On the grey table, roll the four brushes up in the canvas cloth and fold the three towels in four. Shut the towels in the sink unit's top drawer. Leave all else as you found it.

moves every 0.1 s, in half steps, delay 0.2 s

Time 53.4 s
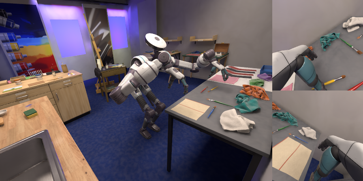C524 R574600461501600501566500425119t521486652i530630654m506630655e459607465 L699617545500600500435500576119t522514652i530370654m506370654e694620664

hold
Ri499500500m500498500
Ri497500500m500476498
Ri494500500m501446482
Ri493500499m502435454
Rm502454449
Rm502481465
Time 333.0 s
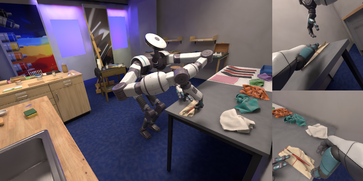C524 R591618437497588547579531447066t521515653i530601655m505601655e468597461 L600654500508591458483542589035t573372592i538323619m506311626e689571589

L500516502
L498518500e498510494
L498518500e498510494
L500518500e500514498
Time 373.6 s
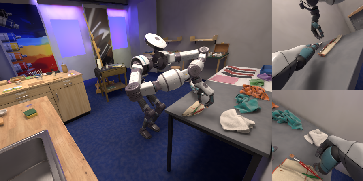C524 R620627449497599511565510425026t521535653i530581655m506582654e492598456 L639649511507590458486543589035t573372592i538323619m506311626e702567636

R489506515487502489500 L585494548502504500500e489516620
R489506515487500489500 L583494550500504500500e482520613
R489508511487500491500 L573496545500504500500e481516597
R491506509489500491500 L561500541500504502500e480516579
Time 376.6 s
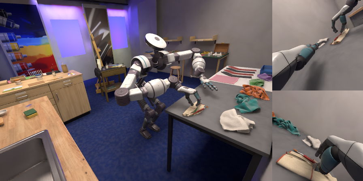C524 R610637461529590468558457431026t521535653i530581655m506582654e467610463 L670648530504591458491542590035t573372592i538323619m506311626e696573681

R498520500492500493500
R500520500494500496500
R502518498496500496500e498504502
R502514496e500504502
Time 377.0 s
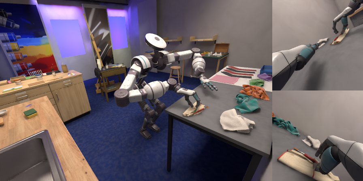C524 R610641462533587464556451433026t521535653i530581655m506582654e466613465 L670648530504591458491542590035t573372592i538323619m506311626e696573681

R502508496e502502500
hold
hold
Rt499496501
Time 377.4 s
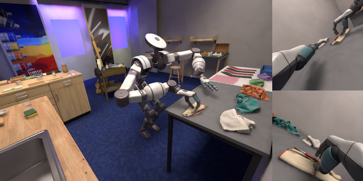C524 R611643461534587463556450434023t522537653i530581655m506582654e465614465 L670648530504591458491542590035t573372592i538323619m506311626e696574681

hold
R500504500t499498501i500497500m500499500
R500506500t500503500i500494499m500495500
R500508500i500494499
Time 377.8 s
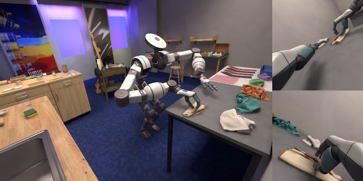C524 R611643461534587463556450434024t522537653i530581655m506582654e466613465 L670648530504591458491542590035t573372592i538323619m506311626e696573681

R500508500t500503500i500494500m500495500
R498508502m500495500
R498508502t499501501i500496500m500495500
R498508502t499500501i500494500m500495500
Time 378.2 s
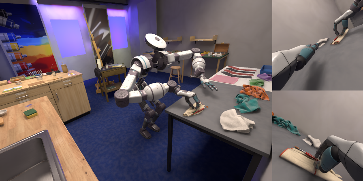C524 R611644461534587463556450434009t522544652i530573655m506575654e465614465 L670648530504591458491542590035t573372592i538323619m506311626e696573681

R500508500t499500501m500495500
R500508500t499501501i500494500m500495500
R500508500t499501501i500494500m500495500
Rt499501501i500494499m500495500
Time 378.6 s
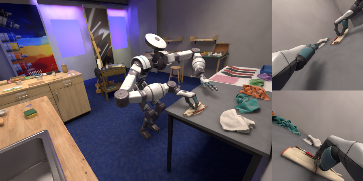C524 R610645461534587463556450434000t522548652i530567655m506569655e465614465 L670648530504591458491542590035t573372592i538323619m506311626e696573681

Rt500501501m500495500
Rt500502501m500495500
Rt500503501
Rt500502500i500496499m500499500
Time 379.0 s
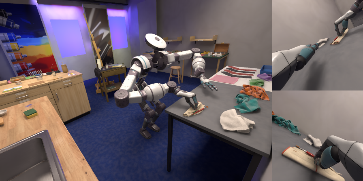C524 R610645461534587463556450434000t522551653i530565656m506563655e465615465 L670648530504591458491542590035t573372592i538323619m506311626e696573681

Rt500507497i499491497m500497498
Rt501513495i499486495m500494497
Rt501517494i499483494m500493497
Rt502517494
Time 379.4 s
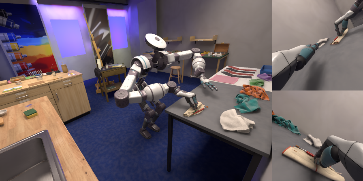C524 R610645461534587463556450434000t521552653i530565656m506561655e465615466 L670648530504591458491542590035t573372592i538323619m506311626e696573681

hold
hold
hold
hold
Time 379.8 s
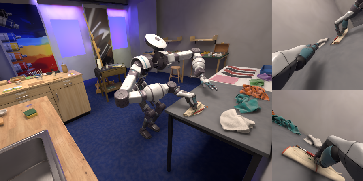C524 R610646461534587463556450434000t521553653i531564655m505559654e465615466 L670648530504591458491542590035t573372592i538323619m506311626e696573681

R498500502
R496498506
R493498508
R491496511
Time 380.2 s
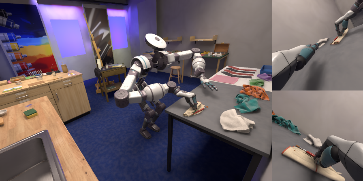C524 R610646462534587463556450434000t521553653i531564655m505559654e465615466 L670648530504591458491542590035t573372592i538323619m506311626e696573681

R487496513
R485498515
R487500515
R489500513
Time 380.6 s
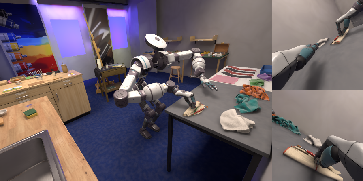C524 R608645464534587463556450434000t521553653i531563655m505559654e464615466 L670648530504591458491542590035t573372592i538323619m506311626e696573681

R493500510
R495500508
R498502504
hold
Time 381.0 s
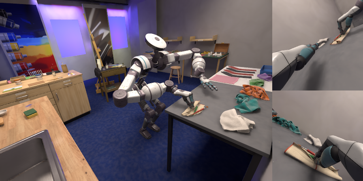C524 R606645466534587463556450434000t521553653i531564655m505559654e462615467 L670648530504591458491542590035t573372592i538323619m506311626e696573681

hold
R500490498t502514495i498488496m501498498
R502478498t501501498i499503500m500508500e504484494
R506468494504500504500t501485500i499514501m500516501
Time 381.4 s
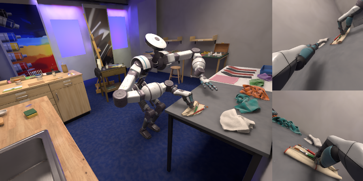C524 R606644467534587463556450434000t521553653i531563655m505559654e462615467 L670648530504591458491542590035t573372592i538323619m506311626e696574681

R511464487508500507500t501482500i501522500m499527503
R520470473515500513500t500481501i500518499m500518501
R527478462521500520500m501509499
R534484452524500522500t500495500
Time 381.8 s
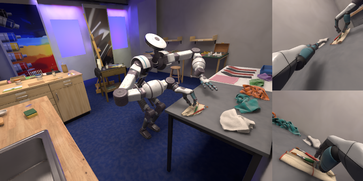C524 R607638465531589466557454432022t522538653i531579656m505581656e464611465 L670648530504591458491542590035t573372592i538323619m506311626e696573681

R538488449524500522500e552470478
R538494449524500522500
R536498450525500520500
R531506458523500518500
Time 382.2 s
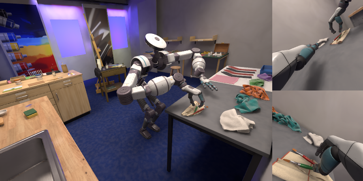C524 R614636456516597483563476426034t521531653i530585655m506585655e473606461 L670648530504591458491542590035t573372592i538323619m506311626e696573681

R527510464519498515500
R520512475513498511500
R513510483508500507500
R507504490
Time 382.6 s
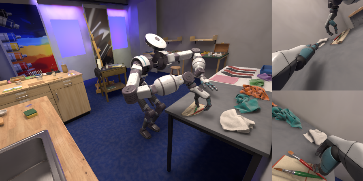C524 R619637449503600499565497424034t521530653i530585655m506585655e484603458 L670648530504591458491542590035t573372592i538323619m506311626e696573681

hold
R500500500500500500500
hold
hold
R510500503
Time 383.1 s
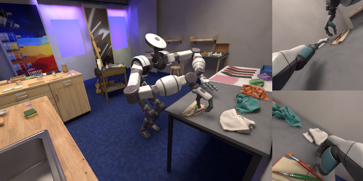C524 R620638447501600502565500424034t521530653i530585655m506585655e487604458 L670648530504591458491542590035t573372592i538323619m506311626e696573681

R520502503502500502500
R536506507504500504500
R548514507506500506500e554500496
R547524511506500504500
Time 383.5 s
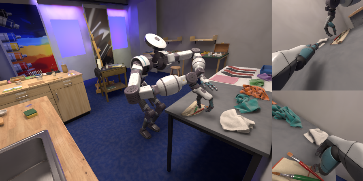C524 R622638448501600502565501424034t521530653i530585655m506585655e490604457 L669648530504591458491542590035t573372592i538323619m506311626e696573681

R537532511506500504500
R522534508
R512524505
R502514502
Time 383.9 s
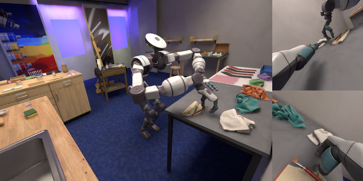C524 R631643450497600506565507424034t521530653i530585655m506585655e500605457 L670648530504591458491542590035t573372592i538323619m506311626e696573681

hold
hold
hold
R498500500
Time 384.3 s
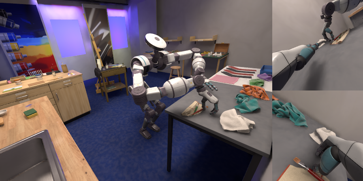C524 R632646450497600506565507424034t521530653i530585655m506585655e501607457 L670648530504591458491542590035t573372592i538323619m506311626e696573681

R496500504
R491500507
R489500511
R485500513
R483500515
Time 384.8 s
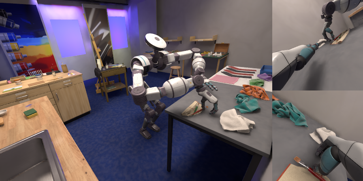C524 R631646451497600506565507424034t521530653i530585655m506585655e501607457 L670648530504591458491542590035t573372592i538323619m506311626e696573681

R481500515
R481500513
R479500509e480492499
R477502506
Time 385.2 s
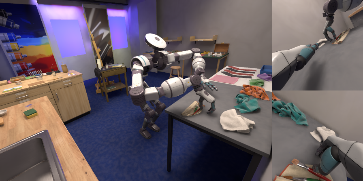C524 R627646454497600506565507424034t521531653i530585655m506585655e497607458 L670648530504591458491542590035t573372592i538323619m506311626e696573681

R478500500
R478500496
R479500490
R481500487
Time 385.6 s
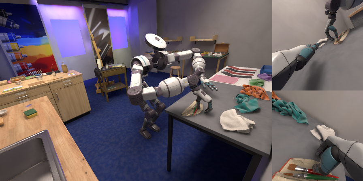C524 R623647455497600506565507424034t521531653i530585655m506585655e493606458 L670648530504591458491542590035t573372592i538323619m506311626e696573681

R485500485
R487502487
R489502491
R492502495
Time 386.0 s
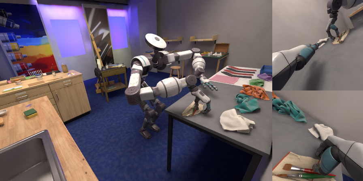C524 R619646453497600506565507424034t521531653i530585655m506585655e488606458 L670648530504591458491542590035t573372592i538323619m506311626e696573681

hold
hold
R500500500
hold
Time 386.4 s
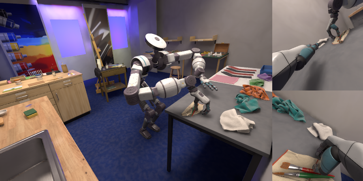C524 R618647452497600507565507424034t522531653i530585655m506585655e487606458 L670648530504591458491542590035t573372592i538323619m506311626e696573681

Rt500503500i500496500m500498500
R498500502t500506500i500493500m500495500
Rt500506500i500493499m500495500
R498500504t500505500i500493499m500495500
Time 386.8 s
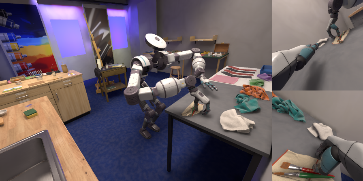C524 R618647452497600507565507424033t522531653i530584655m506585655e487606458 L670648530504591458491542590035t573372592i538323619m506311626e696573681

R496500504t500504500i500494500m500495500
R496500504t500504500m500495500
R496500504t500505500i500495500m500495500
R498500504t499505500i500494500m500495500
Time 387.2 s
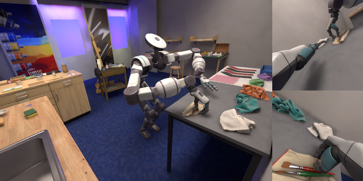C524 R617647452497600507565507424018t522538653i530575655m506578655e487606458 L670648530504591458491542590035t573372592i538323619m506311626e696573681

R498500504t499505500i500494500m500495500
R498500504t500505500i500494500m500495500
R496500504t500505500i500493500m500494500
R496500504t500505500i500493499m500494500
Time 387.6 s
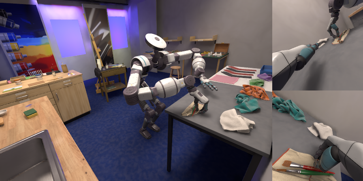C524 R617647453497600507565507424004t521545653i530568655m506571655e486606458 L670648530504591458491542590035t573372592i538323619m506311626e696573681

R496502504t500505500m500494500
Rt500507499m500494499
Rt501507498i499494498m500498499
Rt501513496i499490496m500497498
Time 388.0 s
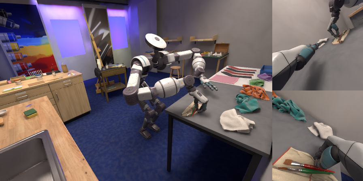C524 R616647454497600506565507424000t521547654i531564655m506565655e485606458 L670648530504591458491542590035t573372592i538323619m506311626e696573681

Rt502519493i498485494m500496497
Rt502520493m500495498
hold
hold
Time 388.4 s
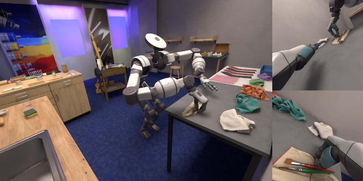C524 R616647454497600507565507424000t521549654i530565655m506562654e485606458 L670648530504591458491542590035t573372592i538323619m506311626e696573681

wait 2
R500496500
R500494500
R500490500
R500488502
R500484502
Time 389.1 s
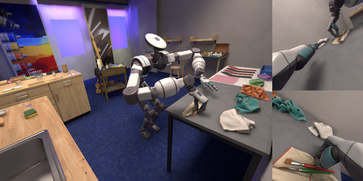C524 R616646454497600507565507424000t520549654i529565655m506562654e485606458 L670648530504591458491542590035t573372592i538323619m506311626e696573681

R498480502
R498480502e500486498
R496480502e500484498
R496482504
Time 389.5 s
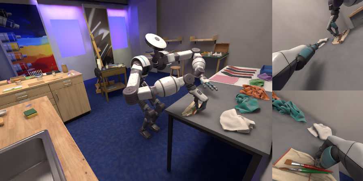C524 R616643454497600507565507424000t520549654i529565655m506562654e485604458 L670648530504591458491542590035t573372592i538323619m506311626e696573681

R496482506
R495482508
R493482510
R493484508
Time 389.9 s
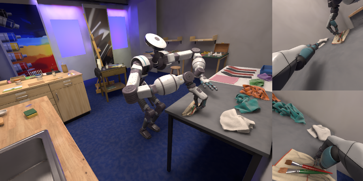C524 R615639455497600507565507424000t520549654i529565655m506562654e485602458 L670648530504591458491542590035t573372592i538323619m506311626e696573681

R494488506
R496492506
R498496504
R498498502
